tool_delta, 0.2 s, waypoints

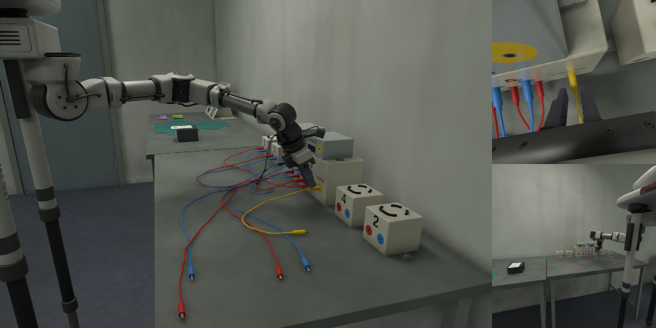R 190 350 962, 41 91 11, 26 0 -97, 20. Base. Camera 1239, 0 29 96, 100 1 0

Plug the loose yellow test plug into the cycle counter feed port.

R486514472500499501500 B500500500
